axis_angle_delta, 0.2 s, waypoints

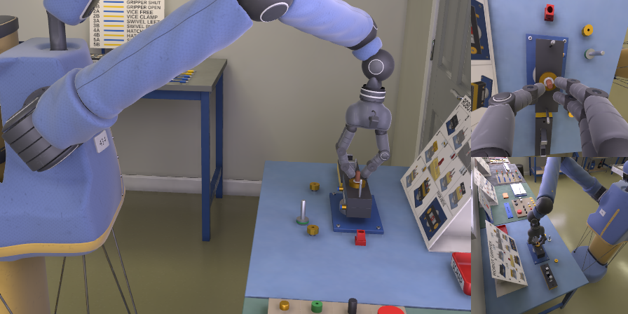R 796 -31 121, -11 -4 -99, -99 9 10, 15, tips 0 -19 177, 15 18 179, -15 18 178. Base. Camera 500 -1492 680, -1 94 -34, 100 1 1

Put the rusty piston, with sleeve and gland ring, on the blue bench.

position: -0.1 0.1 -0.3; rotation: 0.63 -0.77 0.08 0.2; gripper: 1.5; thumb: 0.0 0.0 0.0; index: 0.0 0.0 0.0; middle: 0.0 0.0 0.0
base: 0.0 0.0 0.0
